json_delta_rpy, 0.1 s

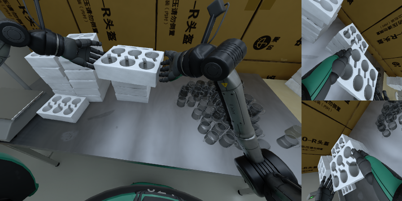R 435 67 443, 23 97 -12, 72 -25 -64, 30, tips 55 104 74, 27 144 96, 4 155 100, -17 144 97, -40 123 85. L 468 205 438, 24 -93 -28, -73 -36 58, 30, tips 56 -104 74, 27 -143 97, 5 -153 102, -17 -144 98, -40 -122 86. Camera 95 10 626, 67 9 -74, 13 -99 0

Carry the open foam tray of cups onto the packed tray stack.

{"right": {"position": {"x": 20.1, "y": 8.0, "z": 6.5}, "rotation": {"roll": 0.2, "pitch": 0.1, "yaw": -0.2}, "grip": 0.16, "index": {"index_x": -1.0, "index_y": 0.5, "index_z": -0.4}}, "left": {"position": {"x": 19.7, "y": 8.4, "z": 6.6}, "grip": 0.16}}
